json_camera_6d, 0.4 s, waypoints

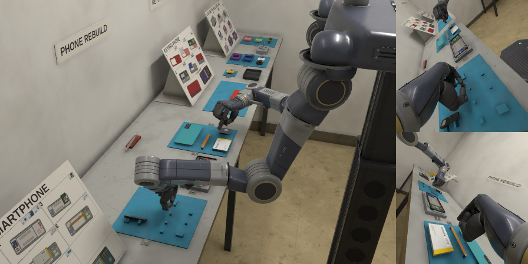R 85 -21 1577, -50 86 -7, -49 -35 -80, 0, tips 21 44 80, 17 48 124, 6 43 74, -10 41 66, -22 39 60. L -85 221 1234, -1 85 52, -28 50 -82, 1, tips 17 -34 107, 18 -56 108, 6 -43 70, -10 -41 62, -21 -40 57. Base. Camera 849, 2 -87 -49
{"right": {"position": [0.085, -0.021, 1.577], "rotation": [0.713, 0.367, -0.598, -0.487, -0.354, -0.798], "gripper": 0.000, "thumb": [0.021, 0.044, 0.080], "index": [0.017, 0.048, 0.124], "middle": [0.006, 0.043, 0.074], "ring": [-0.010, 0.041, 0.066], "little": [-0.022, 0.039, 0.060]}, "left": {"position": [-0.085, 0.221, 1.234], "rotation": [0.960, 0.156, -0.233, -0.280, 0.498, -0.820], "gripper": 0.001, "thumb": [0.017, -0.034, 0.107], "index": [0.018, -0.056, 0.108], "middle": [0.006, -0.043, 0.070], "ring": [-0.010, -0.041, 0.062], "little": [-0.021, -0.040, 0.057]}, "base": [0.000, 0.000, 0.000]}

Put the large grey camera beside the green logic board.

{"right": {"position": [0.093, -0.031, 1.590], "rotation": [0.713, 0.361, -0.601, -0.472, -0.387, -0.792], "gripper": 0.000, "thumb": [0.021, 0.044, 0.081], "index": [0.017, 0.047, 0.125], "middle": [0.006, 0.043, 0.074], "ring": [-0.010, 0.040, 0.067], "little": [-0.022, 0.039, 0.059]}, "left": {"position": [-0.037, 0.144, 1.368], "rotation": [0.960, 0.156, -0.233, -0.280, 0.502, -0.818], "gripper": 0.000, "thumb": [0.017, -0.036, 0.106], "index": [0.018, -0.054, 0.107], "middle": [0.006, -0.043, 0.070], "ring": [-0.010, -0.041, 0.062], "little": [-0.021, -0.040, 0.056]}, "base": [0.000, 0.000, 0.000]}
